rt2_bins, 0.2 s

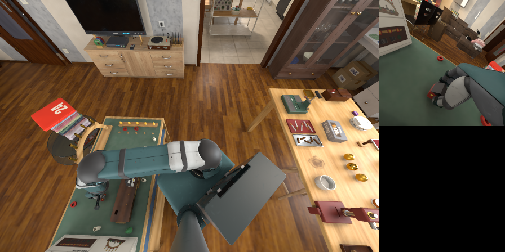R 350 559 805, -15 10 -98, 69 72 -3, 25, tips 15 27 124, 24 67 125, 6 67 125. Base. Camera -8 132 1711, 38 -31 -87, -63 -77 0

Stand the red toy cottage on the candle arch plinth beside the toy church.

0 120 116 139 128 128 129 227 128 128 128 128 128 128 128 128 128 128 128 128
